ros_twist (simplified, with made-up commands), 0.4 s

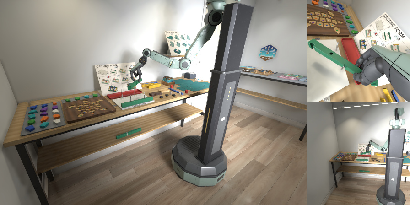R 399 530 145, -16 -7 -98, 72 67 -16, 16, tips 20 37 148, 30 73 150, 8 73 150, -13 51 68. Base. Camera -779 1112 488, 77 -50 -39, -54 -84 1

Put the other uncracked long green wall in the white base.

twist: {linear: {x: -0.025, y: 0.052, z: 0.011}, angular: {x: 0.02, y: -0.02, z: -0.69}}
gripper: {position: 0.002}
thumb: {thumb_x: 0.000, thumb_y: 0.000, thumb_z: 0.000}
index: {index_x: 0.000, index_y: 0.000, index_z: 0.000}
middle: {middle_x: 0.000, middle_y: 0.000, middle_z: 0.000}
ring: {ring_x: 0.000, ring_y: 0.000, ring_z: 0.000}
cmd_vel: {linear: {x: 0.000, y: 0.000}, angular: {z: 0.000}}
